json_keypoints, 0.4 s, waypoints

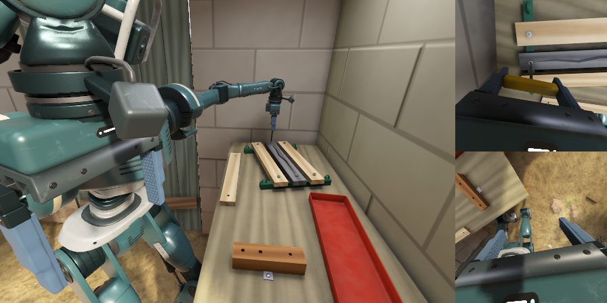R 320 -252 1161, 0 0 -100, 0 -100 0, 110. L 256 750 976, 0 1 -100, 27 -96 0, 89. Base. Camera 497 -359 1322, -38 83 -41, 91 42 0
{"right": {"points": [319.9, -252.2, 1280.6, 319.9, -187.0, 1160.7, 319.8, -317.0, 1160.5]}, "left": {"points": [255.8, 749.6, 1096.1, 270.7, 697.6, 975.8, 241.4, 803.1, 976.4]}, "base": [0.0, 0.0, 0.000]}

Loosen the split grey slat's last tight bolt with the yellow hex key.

{"right": {"points": [320.0, -252.0, 1280.6, 320.0, -186.9, 1160.6, 319.9, -316.9, 1160.5]}, "left": {"points": [270.0, 729.6, 1098.1, 261.8, 681.2, 977.9, 277.0, 779.5, 978.4]}, "base": [-0.3, 0.1, 0.000]}
